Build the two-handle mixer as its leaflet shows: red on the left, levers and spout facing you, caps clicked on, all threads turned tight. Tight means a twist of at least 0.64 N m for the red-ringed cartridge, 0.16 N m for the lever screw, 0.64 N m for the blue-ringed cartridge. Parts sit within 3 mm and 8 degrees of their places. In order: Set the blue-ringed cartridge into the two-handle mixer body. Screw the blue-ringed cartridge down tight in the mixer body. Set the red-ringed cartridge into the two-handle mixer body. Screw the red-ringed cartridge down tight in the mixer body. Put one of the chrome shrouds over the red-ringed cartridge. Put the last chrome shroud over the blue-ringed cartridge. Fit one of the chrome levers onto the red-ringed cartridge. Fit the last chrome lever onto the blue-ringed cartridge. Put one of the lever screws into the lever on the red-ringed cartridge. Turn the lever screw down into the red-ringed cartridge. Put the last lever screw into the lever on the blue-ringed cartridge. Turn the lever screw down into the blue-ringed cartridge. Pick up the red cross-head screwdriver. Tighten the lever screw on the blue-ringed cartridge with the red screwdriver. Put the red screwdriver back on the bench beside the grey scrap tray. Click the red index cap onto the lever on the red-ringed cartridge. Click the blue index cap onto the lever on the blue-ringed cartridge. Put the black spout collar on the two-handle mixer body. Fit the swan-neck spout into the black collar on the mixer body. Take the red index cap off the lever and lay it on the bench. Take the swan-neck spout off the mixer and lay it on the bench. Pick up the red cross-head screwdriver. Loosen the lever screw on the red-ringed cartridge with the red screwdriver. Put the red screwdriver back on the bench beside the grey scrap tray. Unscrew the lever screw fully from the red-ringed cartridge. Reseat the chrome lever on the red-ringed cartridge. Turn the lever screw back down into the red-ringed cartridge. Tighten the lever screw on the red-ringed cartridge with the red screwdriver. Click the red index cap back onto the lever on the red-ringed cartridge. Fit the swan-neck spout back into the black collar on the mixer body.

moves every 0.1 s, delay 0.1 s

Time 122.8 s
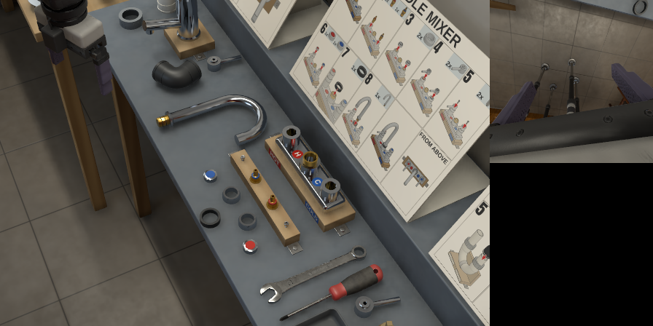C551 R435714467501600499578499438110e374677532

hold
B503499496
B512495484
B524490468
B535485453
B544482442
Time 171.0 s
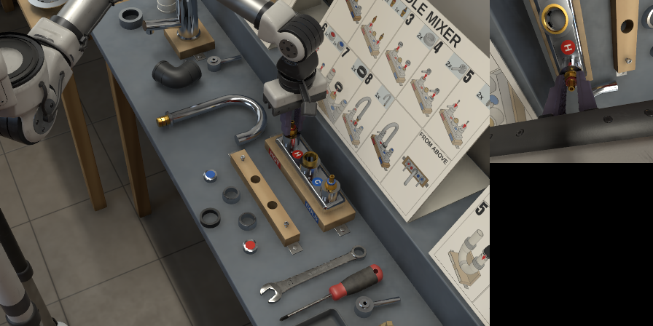C551 R527763481500600500410500456016e451691528

R501500501500549500500
R501500500500560500500
R501500500500561500500
R501500500499562500500
R501500500499562500500
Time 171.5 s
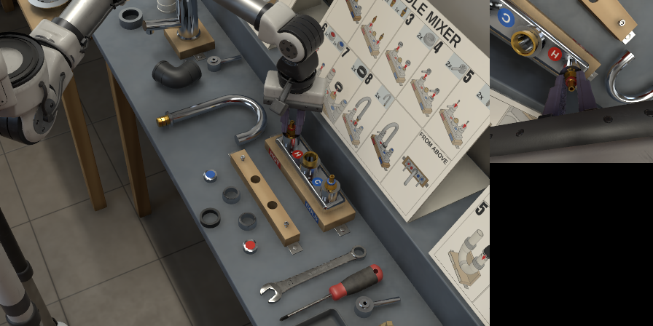C551 R527763481500600500405500530016e451695529

R501500500499561500500
R501500500499561500500
R501500500499561500500
R500500500500562499500
R500500500499562499500
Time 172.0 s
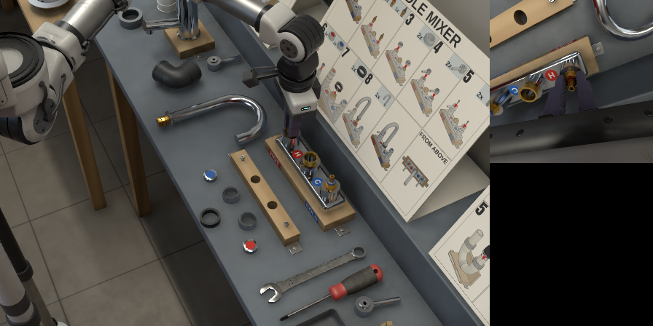C551 R527763481499600500482500598016e451700530

R500500500499561500500
R500500500500561500500
R500500500500561500500
R500500500499561501500
R500500500499560501500
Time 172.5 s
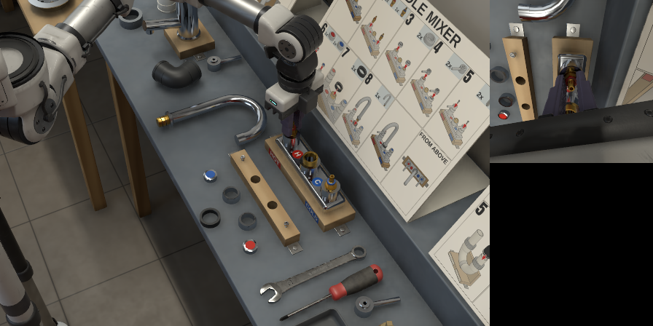C551 R527763481500600500586500551016e451705531

R500500500500560500500
R500500500500561500500
R500500500500561500500
R500500501499561500500
R500500501499561501500
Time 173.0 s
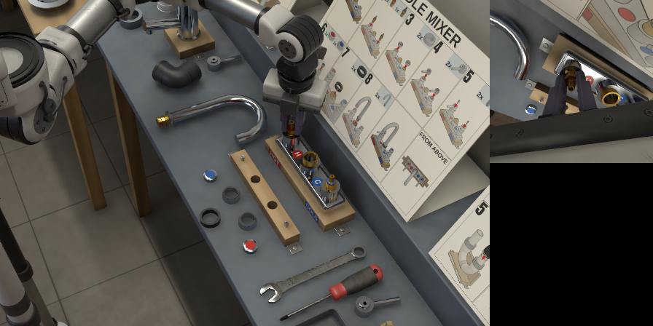C551 R527764481501600500591500458016e452707531

R500500501500560500500
R500500501500560500500
R500500501500557500511
R500500501500537500500
hold
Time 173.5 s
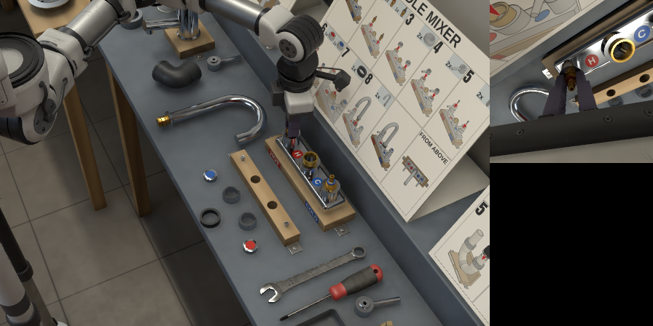C551 R527764481500600499506499400016e452710531

hold
R500500501500500500500
hold
R500500500500496500500
R500500499500476500500
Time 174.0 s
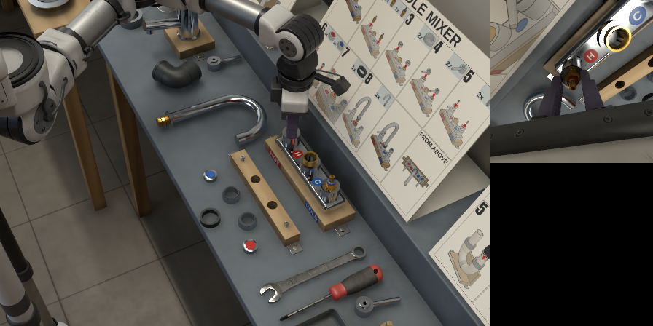C551 R527764481500600500493500400027e452710532

R500500499501455500500e500499500
R500500500501444500500
R500500500500442500500
R500500500500442500500
R500500500500442500500
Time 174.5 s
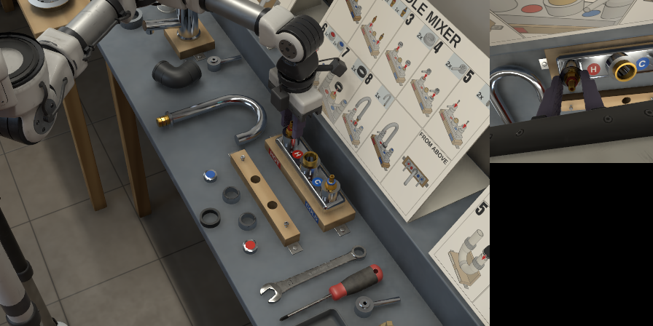C551 R527764481500600500562500422027e452709531

R500500499500442500500e498497501
R499500500500442500500
R499500500500442500500
R500500500501441500500
R501500500501441500500
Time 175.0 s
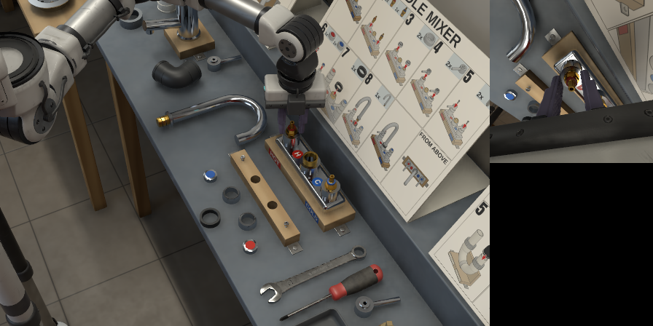C551 R527764481500600500599500514027e451706531

R501500499500442500500e501497499
R500500500500442499500
R500500500500442500500
R500500500500442500500
R500500499500442500500
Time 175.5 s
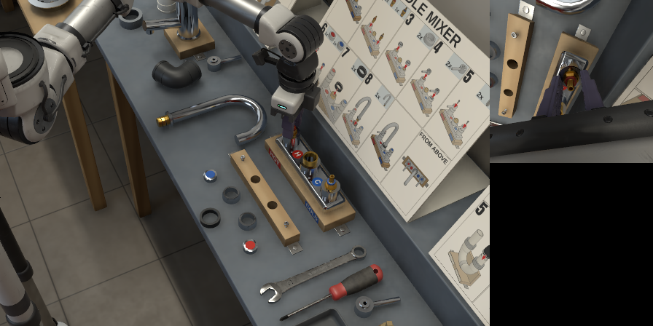C551 R527764481500600500537500593027e451703531

R500500500501441500500
R500500500501441500500e500495499
R500500500500442500500
R500500500500446500473
R500500501500465500500
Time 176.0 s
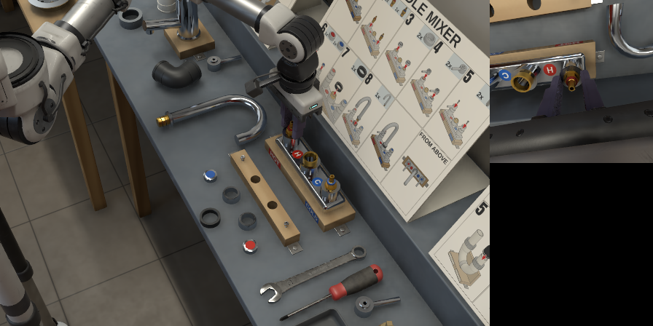C551 R527764481500600499431500572027e451698530

R501500500500486500500
R500500500
hold
hold
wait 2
R500500500500522500500
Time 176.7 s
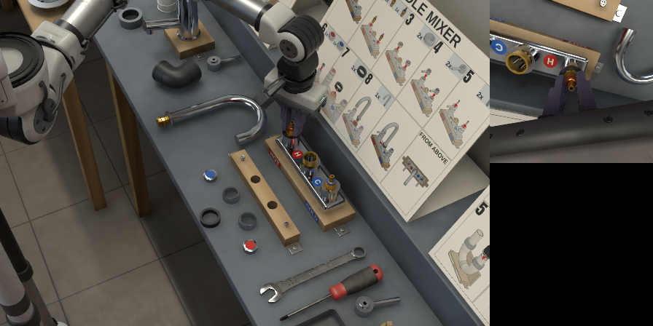C551 R527764481500600499417500555016e451698530

R500500500500543500500
R500500500500553500500
R500500500500553500500
R500500500500554500500
R500500500499554500500
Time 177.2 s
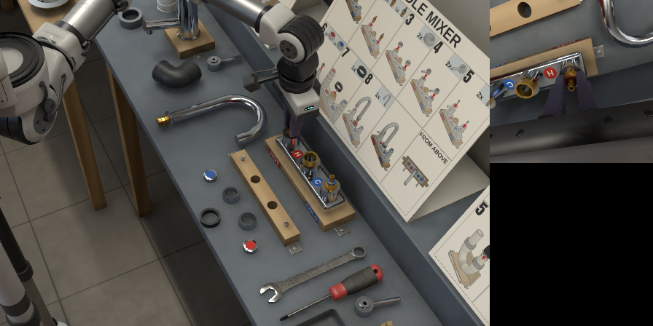C551 R527764481500600500470500595016e451700530

R500500500499554500500
R500500500500554500500
R499500500500554500500
R499500500499554500500
R499500500499554500500
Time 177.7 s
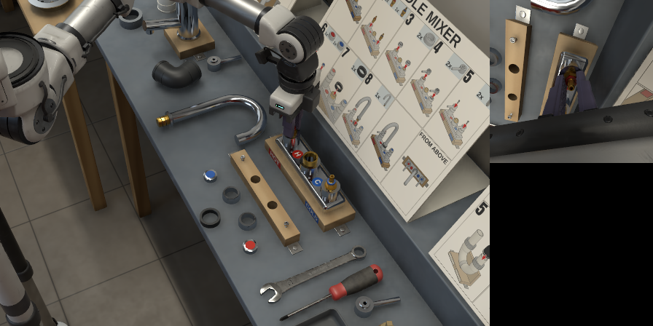C551 R527764480500600500562500579016e451704531

R499500501500554500500
R500500501500554500500
R500501501500554501500
R500504501500555500500
R500508501500556500500
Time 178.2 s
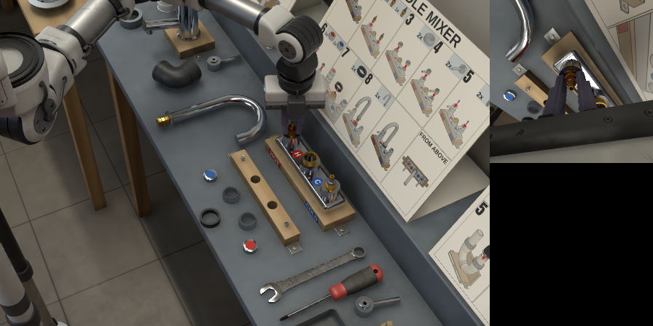C551 R527764480500600500600500494016e452707531

R500512501500557501500
R500516502500558501500
R500519502500558501500
R500522502500555501500
R501523501500546501500
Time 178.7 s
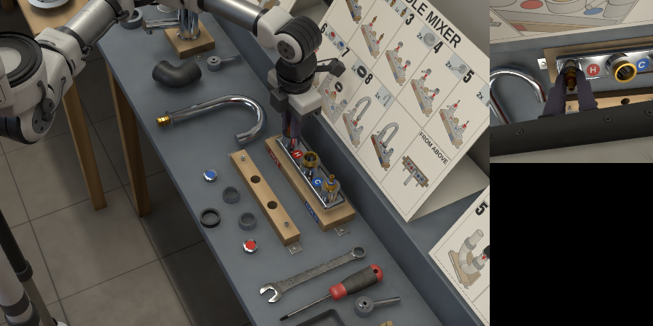C551 R527764480501600500537499407016e452710532

R501522501500536501500
R501522501500531501500
R501522501500529501500
R501522501500520501500
R500521501
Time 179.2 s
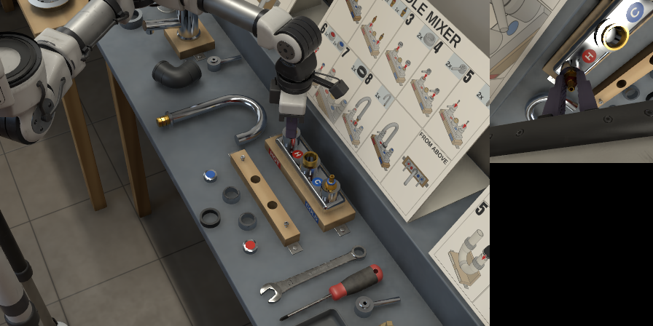C551 R527764481501600500484500401017e452710532

R500511501
R500501501
R500499501
hold
hold
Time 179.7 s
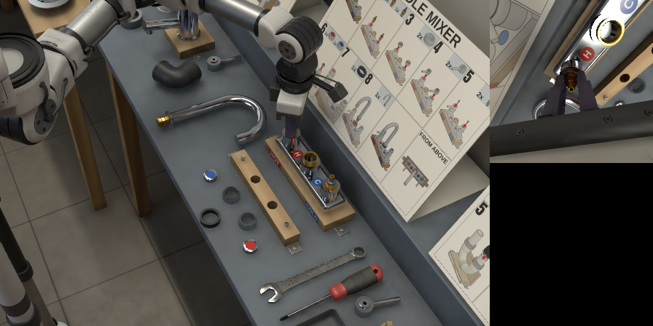C551 R527764481500600499476500403017e452710532

R500498501500500500515
hold
hold
R500499501
hold
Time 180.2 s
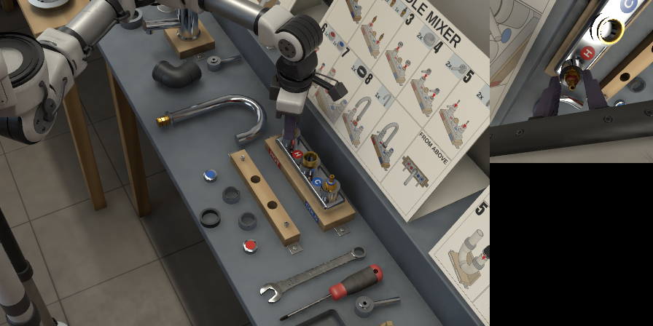C551 R527764481501600499476500403032e451709532

hold
R500492499
R500476499e502491498
R490471491500494502520e501488498
R473480475499485505500
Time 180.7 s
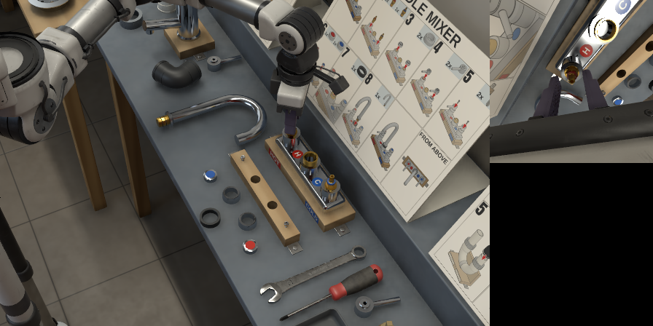C551 R526756480500600499479499402032e452706531

R460499461499479508500
R454516456500476508500
R455528457500477508500
R460531462500479508500
R469529471500483507500
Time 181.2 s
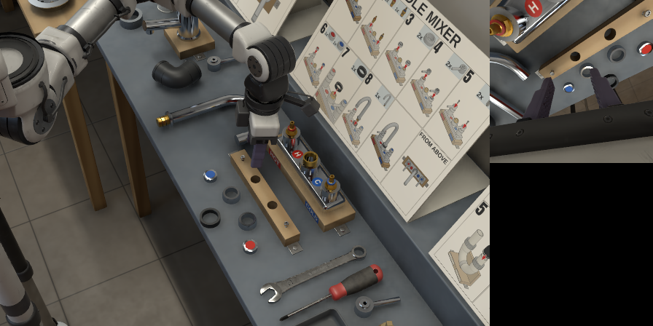C551 R506762461489599497514498401052e452706531

R481526483500489505500
R491518493500494502500
R497509498
R499502500
hold
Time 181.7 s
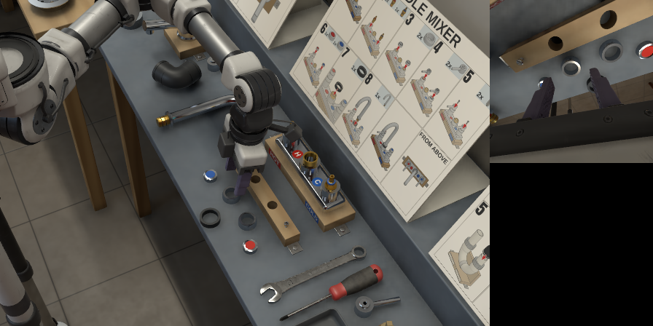C551 R499771455484599495529500404052e454710530

hold
R499514500
R497527500500500501500
R496530499
R497523499
R498513499
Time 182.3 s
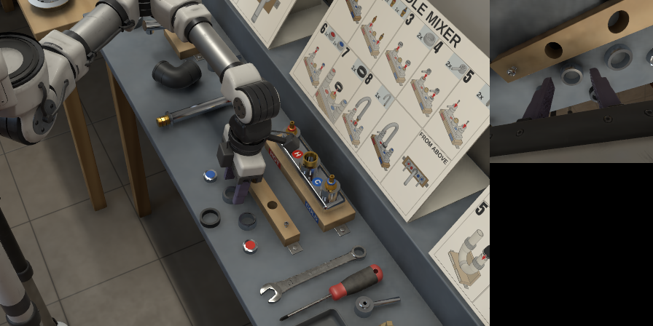C551 R498779455483598495529500404052e454714530

R499505500
hold
R500500500500500500460
R500500500500500500460
R500500500500500500460
hold
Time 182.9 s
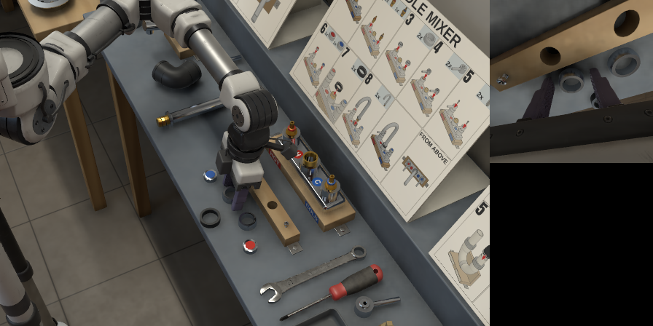C551 R498783454483598495528500404052e454716530

R500500500500500500460
R500500500500500500464
hold
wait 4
R500493500500499500500
R501483501500498500500
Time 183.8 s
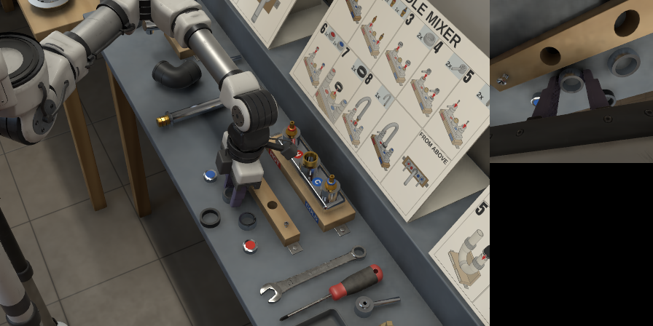C551 R498783454483598495529500404035e454716530

R506466505500493499500
R513453511500487499500
R524451521500483500500
R533457530500482500500
R540465536500482500500
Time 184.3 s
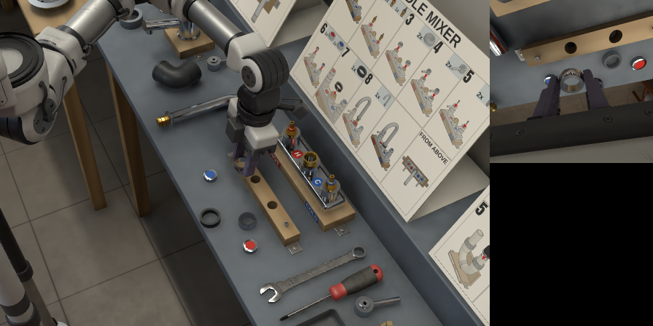C551 R507761463485599491550500413035e451705531

R543471538500482500500
R541479536500484500500
R535485532500486500500
R524496522500490500500
R514505513500494500500
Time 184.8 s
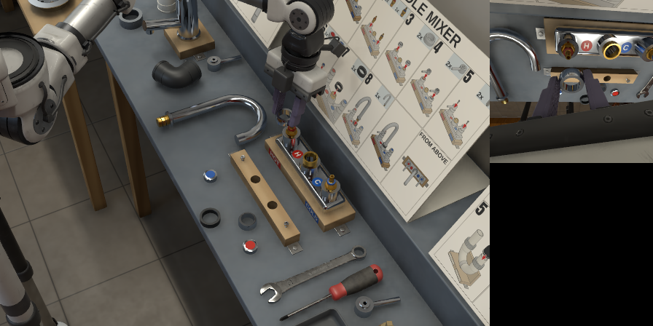C551 R525751479487598487570500429035e452701530

R507507505
R502503501501499499500
R500501500
hold
hold
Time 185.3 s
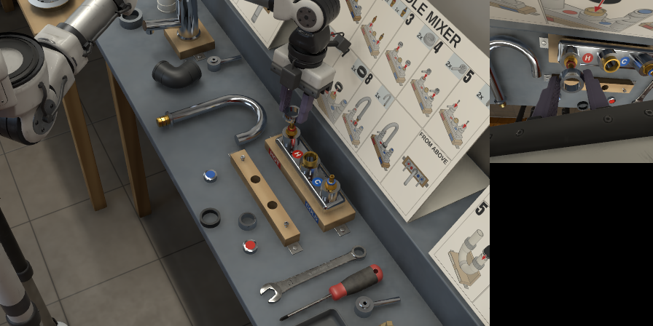C551 R527753481488599488573500431035e453702529

hold
R500511500
R501522500
R501525500499500501500
R501519500
R500515500
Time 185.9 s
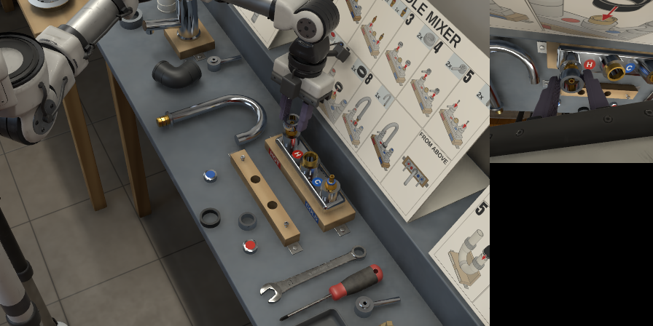C551 R528760481488598487573500431035e454705530

R500511500
R500506500
R500502500
hold
hold
R500502500500500500513
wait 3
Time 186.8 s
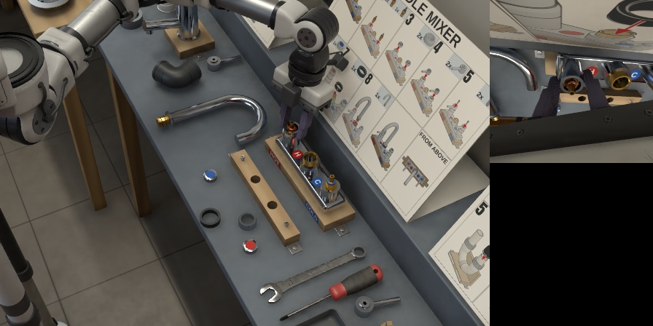C551 R528764481488598487573500431035e454708530

hold
hold
R500492500
R500479499
R494477488502500499504
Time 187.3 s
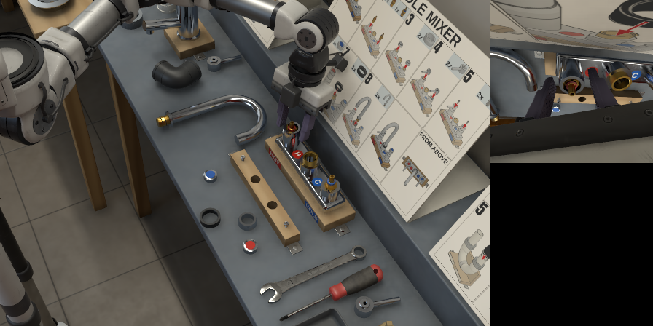C551 R528764481487598487573500431048e454707530

R483488467503500497500
R475502451504500496500
R472509446505500496500
R472512446505500496500
R472514446504500496500
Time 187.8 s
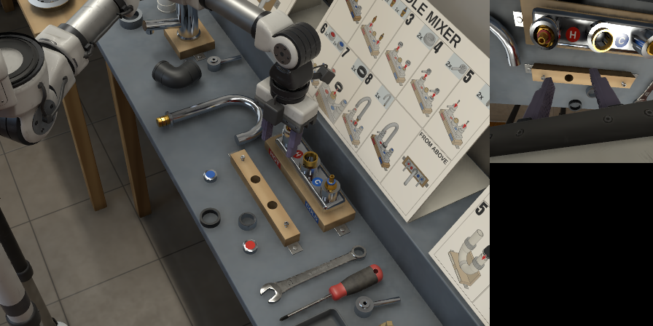C551 R519760464493599492573500431052e455702529

R474515450503500496500
R478516457503500497500
R484516469503500498500
R491517483
R497514494500500499500
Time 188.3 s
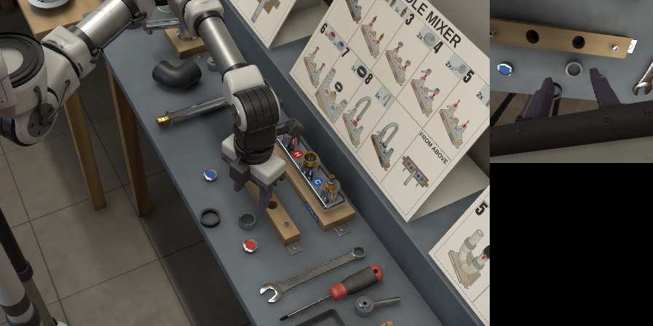C551 R506768440499600499573500431052e465700521

hold
R500501499
hold
R500500500
R500506501
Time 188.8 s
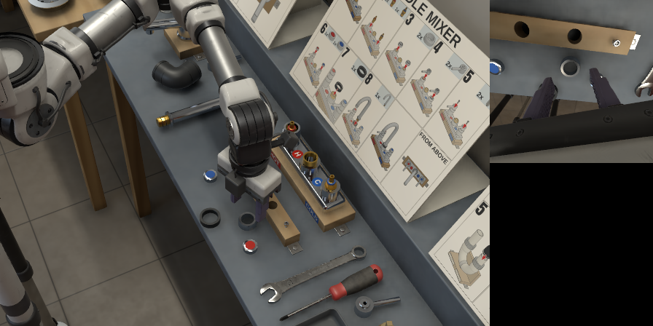C551 R505771438500600499573500431052e467702520

R500515501
R500521501501500500500
R500521501
R500519501
R500516500
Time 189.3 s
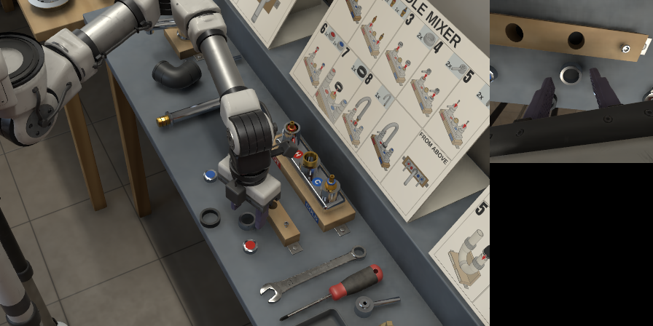C551 R505778439500600500573500431052e468705520

R500512500
hold
hold
R500500500500500500460
R500500500500500500460
R500500500500500500460
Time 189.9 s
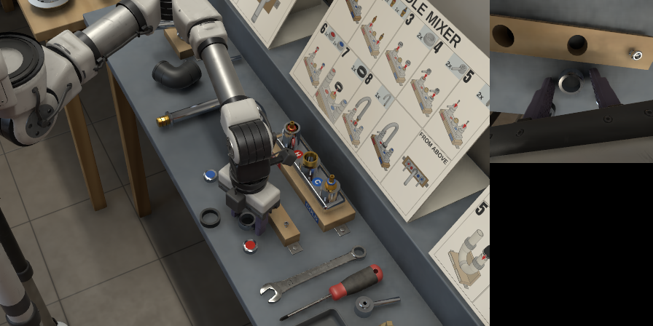C551 R505783439500600500573500431052e468707520

hold
R500500500500500500460
hold
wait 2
R500493500
R501483500500499500500
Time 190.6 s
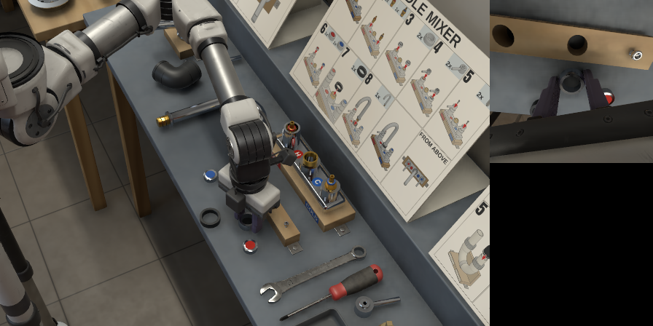C551 R505783439500600500573500431035e468707520

R507466501500497500500
R517454504500496500500
R532451507500495500500
R544457510500494500500
R553465511500494500500
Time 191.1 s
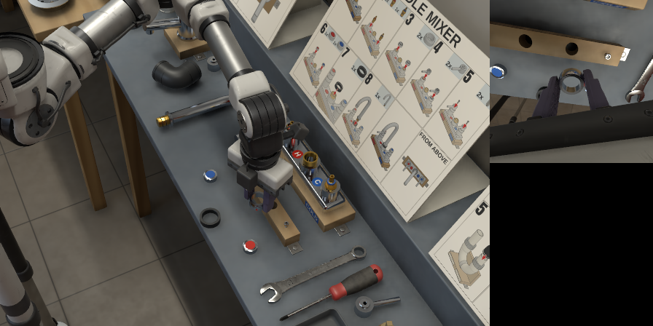C551 R513766440500600500576500435035e467699519

R556472512500494500500
R553479512500495500500
R546485511500495499500
R533496508
R519505504500498499500
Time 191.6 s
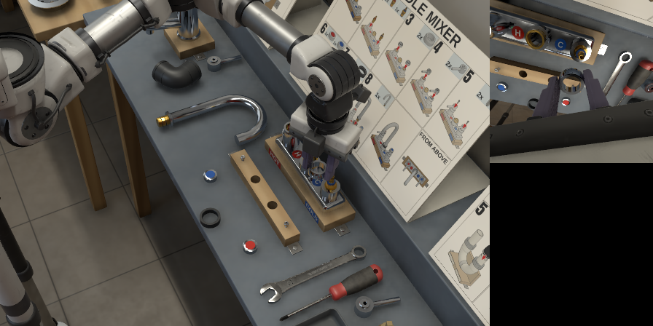C551 R539752446499600499583501444035e475695510

R508506502
R503503501
hold
hold
hold
hold
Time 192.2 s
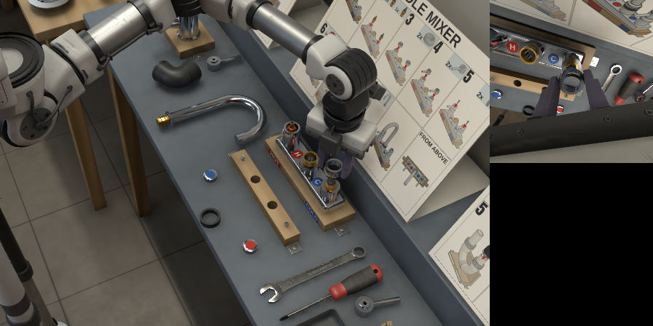C551 R544754447500600500584500445035e477696509

R500511500
R500522500
R500525500501500500500
R500519500
R500514500
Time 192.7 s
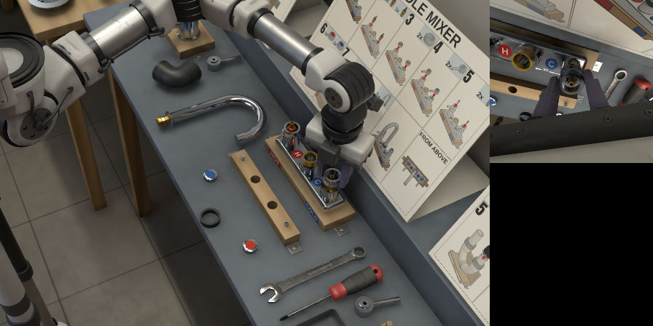C551 R544762447500600500583500445035e477699509

R500511500
R500507500
hold
hold
R500502500500500500513
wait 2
